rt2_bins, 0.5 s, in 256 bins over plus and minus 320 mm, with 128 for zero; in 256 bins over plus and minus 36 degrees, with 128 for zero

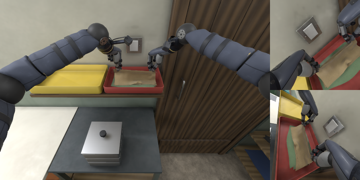R 683 -97 405, 3 5 -100, 67 74 6, 0, tips 20 47 123, 26 58 127, 6 46 123, -10 43 56, -22 42 51. L 683 85 413, 4 -5 -100, -99 16 -5, 0, tips 14 -40 125, 24 -49 125, 6 -52 126, -10 -43 56, -22 -42 51. Base. Head 0 40. Camera 135 0 721, 77 0 -64, 0 -100 0

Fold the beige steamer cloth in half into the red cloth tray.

0 131 128 124 128 128 128 255 128 128 128 128 128 128 128 128 128 128 128 128 128 128 128 132 128 123 128 128 128 255 128 128 128 128 128 128 128 128 128 128 128 128 128 128 128 128 128 128 128 128
